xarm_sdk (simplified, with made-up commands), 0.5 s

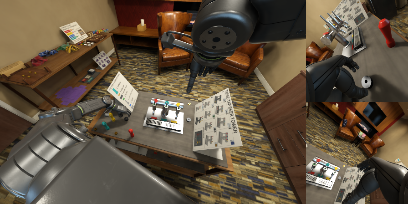R 408 56 569, 0 0 -100, 100 0 0, 81, tips 13 -10 103, 18 89 104, 3 90 105, -11 90 102, -24 88 86. L 390 455 67, 0 -1 -100, -60 80 0, 53, tips 13 -7 104, 20 -72 105, 5 -72 105, -8 -34 55, -18 -33 50. Base. Camera 120 41 773, 56 31 -77, 49 -87 0
right.set_servo_cartesian([407.9, 56.5, 569.2, -179.8, 0.1, 90.0])
right.set_gripper_position(850)
right.move_thumb(12.5, -10.4, 103.3)
right.move_index(17.8, 89.0, 104.3)
right.move_middle(3.3, 89.6, 105.3)
right.move_ring(-10.5, 89.9, 102.2)
right.move_little(-23.6, 87.9, 85.8)
left.set_servo_cartesian([390.5, 455.2, 66.6, -179.9, -0.4, -142.8])
left.set_gripper_position(556)
left.move_thumb(12.7, -6.7, 104.2)
left.move_index(19.6, -71.9, 105.3)
left.move_middle(5.0, -72.2, 105.3)
left.move_ring(-8.1, -33.5, 55.1)
left.move_little(-18.2, -32.9, 50.3)
base.move(0.0, 0.0, 0.0)

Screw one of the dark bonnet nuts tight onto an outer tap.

right.set_servo_cartesian([407.7, 56.5, 569.2, -179.8, 0.0, 90.0])
left.set_servo_cartesian([392.0, 454.3, 51.5, -180.1, -0.1, -143.1])
left.set_gripper_position(559)
left.move_thumb(12.7, -6.5, 104.2)
left.move_index(19.6, -72.1, 105.3)
left.move_middle(5.0, -72.3, 105.3)
left.move_ring(-8.2, -33.6, 54.3)
left.move_little(-18.1, -32.9, 50.4)
base.move(0.0, 0.1, 0.0)
